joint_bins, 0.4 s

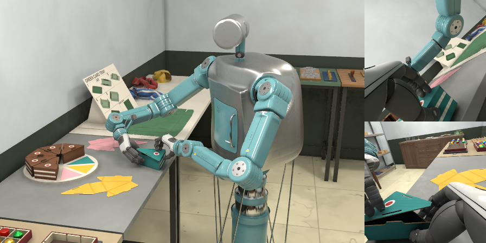R joints 46 36 -39 73 103 -83 -23, 446 -163 827, -63 40 -67, 57 82 -5, 18, tips 16 21 124, 21 55 124, 4 52 126. L joints 44 26 -76 112 21 -19 19, 368 -124 860, 20 -61 -76, -24 73 -64, 31, tips 16 -23 124, 21 -68 125, 4 -71 125. Torso joints 272. Base. Camera 990 1576 1598, -37 -88 -31, -92 39 0

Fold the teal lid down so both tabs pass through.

128 129 128 128 128 128 128 54 128 119 130 128 131 129 128 133 130 126 129 128 129 127 128 128 89 128 128 128 128 126 128 128 127 128 128 128 128 128
